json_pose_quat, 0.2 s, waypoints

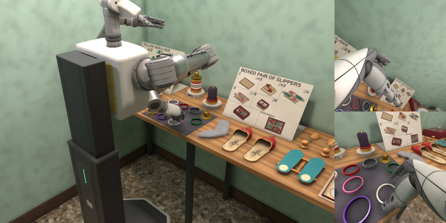R 400 -16 43, 39 37 -84, 67 -74 -2, 52, tips 11 4 134, 16 98 136, 7 47 80, -11 44 71. L 508 214 514, 25 -96 -16, -95 -27 13, 104, tips 9 10 133, 25 -112 135, 6 -113 135, -11 -113 131. Base. Camera -659 -992 857, 63 61 -47, 69 -72 -1
{"right": {"position": [0.400, -0.016, 0.043], "rotation": [0.108, -0.898, -0.341, -0.258], "gripper": 0.052, "thumb": [0.011, 0.004, 0.134], "index": [0.016, 0.098, 0.136], "middle": [0.007, 0.047, 0.080], "ring": [-0.011, 0.044, 0.071]}, "left": {"position": [0.508, 0.214, 0.514], "rotation": [0.430, 0.632, -0.424, 0.485], "gripper": 0.104, "thumb": [0.009, 0.010, 0.133], "index": [0.025, -0.112, 0.135], "middle": [0.006, -0.113, 0.135], "ring": [-0.011, -0.113, 0.131]}, "base": [0.000, 0.000, 0.000]}

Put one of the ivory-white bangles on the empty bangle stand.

{"right": {"position": [0.400, -0.016, 0.035], "ring": [-0.011, 0.043, 0.070]}, "left": {"rotation": [0.429, 0.632, -0.425, 0.486]}}
